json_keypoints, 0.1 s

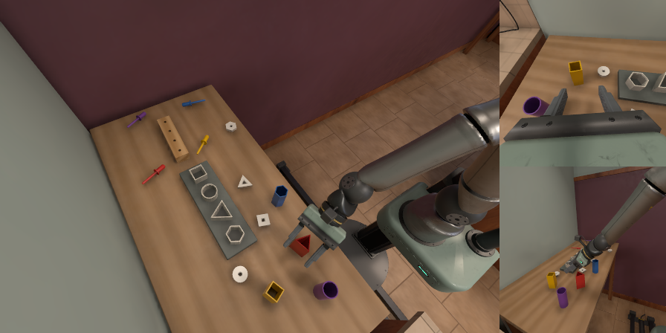R 519 -144 132, 75 18 -63, 24 -97 1, 60. Base. Camera 731 -121 788, -32 -40 -86, -84 53 6
{"arm": {"points": [428.0, -165.7, 207.4, 508.9, -104.9, 131.4, 528.2, -182.8, 132.0]}, "base": [0.0, 0.0, 0.000]}

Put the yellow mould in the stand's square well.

{"arm": {"points": [470.8, -154.7, 193.6, 547.3, -86.6, 119.2, 573.3, -162.4, 119.8]}}
